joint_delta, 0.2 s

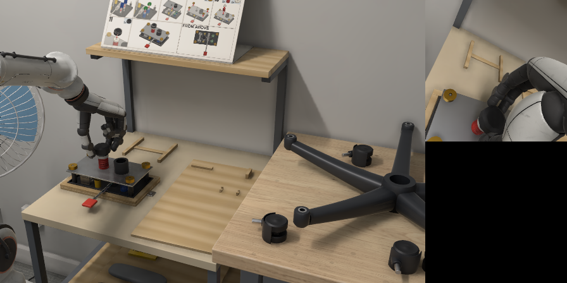R joints -12 -10 120 -36 46 27, 558 68 124, -2 0 -100, 97 -23 -2, 48, tips 21 32 177, 34 101 178, 9 101 178, -14 57 93, -31 56 83. Torso joints 342. Base. Camera -494 -785 785, 81 39 -44, 43 -90 1

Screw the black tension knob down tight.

R542489512650440286501t500500500i500499500r500500500l501499501
